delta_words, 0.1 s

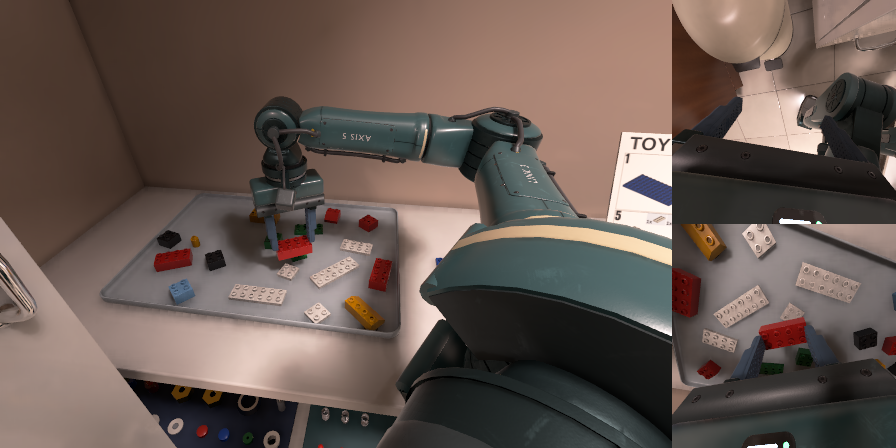R -78 350 442, 0 100 0, -93 0 -36, 56. L -262 680 -237, -8 99 -10, 53 13 84, 110. Base. Head -50 36. Camera 1208, 0 58 81, 100 0 0

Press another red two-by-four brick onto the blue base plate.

R right 55 up 2 near 7 tipnear 1 cw 5 tipright 1 close 11 L right 0 B500500500 E500500
